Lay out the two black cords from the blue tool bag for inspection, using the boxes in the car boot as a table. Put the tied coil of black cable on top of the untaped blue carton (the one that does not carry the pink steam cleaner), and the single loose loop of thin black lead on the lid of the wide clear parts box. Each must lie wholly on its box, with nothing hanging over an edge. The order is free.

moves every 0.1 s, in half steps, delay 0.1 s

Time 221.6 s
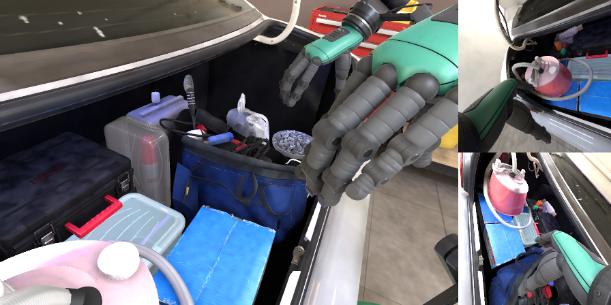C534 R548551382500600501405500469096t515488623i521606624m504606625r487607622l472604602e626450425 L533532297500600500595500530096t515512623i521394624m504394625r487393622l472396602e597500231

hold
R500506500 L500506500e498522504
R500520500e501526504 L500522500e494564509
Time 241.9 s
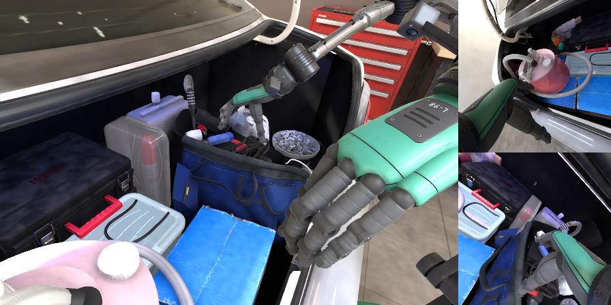C534 R519588413500600500412500548096t515488623i521606624m504606626r487607622l472604602e611503437 L533550297500600500595500530096t515512623i521394624m504394625r487393622l472396602e593544241

R549518603
R545524601
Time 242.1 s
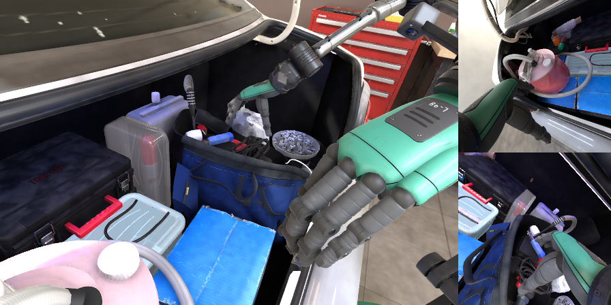C534 R524589423500600500412500548096t515488623i521606624m504606626r487607622l472604602e617498437 L533550298500600500595500531096t515512623i521394624m504394625r487393622l472396602e594544241

R539536593
R533542582
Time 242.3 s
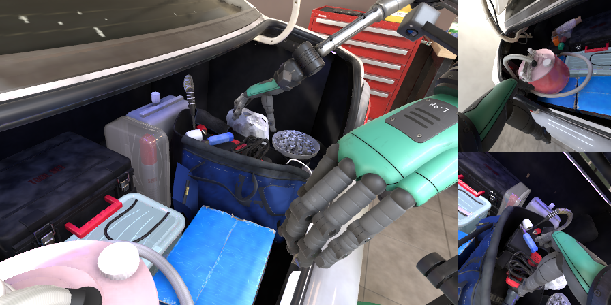C534 R528592433500600500412500548096t515488623i521606624m504606626r487607622l472604602e619496437 L533550297500600500595500531096t515512623i521394624m504394625r487393622l472396602e594544241

R526538560
R516528540
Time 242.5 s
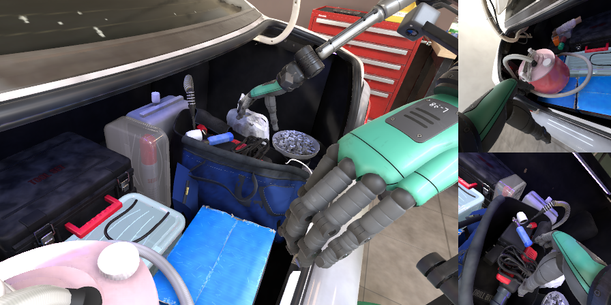C534 R532597441500600499412500548096t515488623i521606624m504606626r487607622l472604602e620496437 L533550298500600500595500531096t515512623i521394624m504394625r487393622l472396602e593544241

R507514520
R502506506
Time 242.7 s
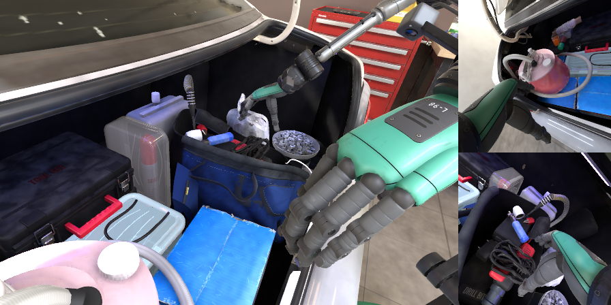C534 R533599445500600500412500548096t515488623i521606624m504606626r487607622l472604602e619497437 L533550298500600500595500531096t515512623i521394624m504394625r487393622l472396602e593544241

R500500500
hold
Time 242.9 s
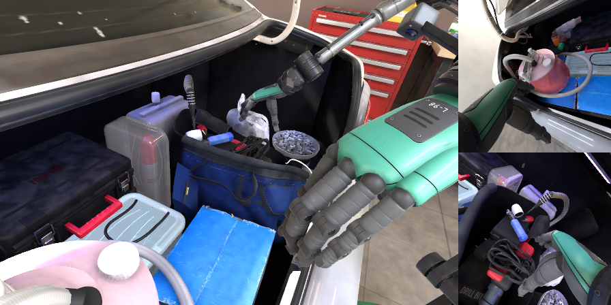C534 R533600445500600500412500548096t515488623i521606624m504606626r487607622l472604602e619497437 L533550297500600500595500531096t515512623i521394624m504394625r487393622l472396602e593544241

hold
hold
R499520498
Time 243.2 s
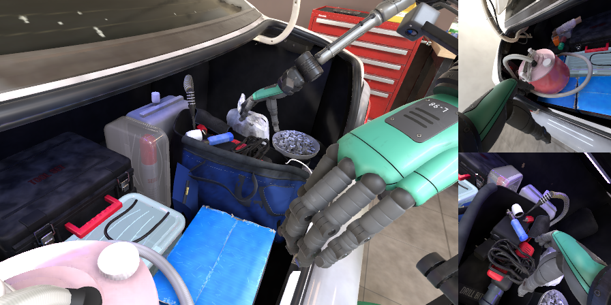C534 R533600445500600500412500548096t515488623i521606624m504606626r487607622l472604602e619497437 L533550298500600500595500531096t515512623i521394624m504394625r487393622l472396602e593544241

R497542500
R496564498
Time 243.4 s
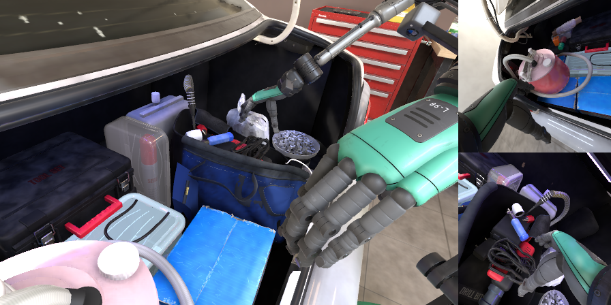C534 R533604445500600500412500548096t515488623i521606624m504606626r487607622l472604602e617499437 L533550297500600500595500531096t515512623i521394624m504394625r487393622l472396602e594544241

R497574500500502500500
R499572498
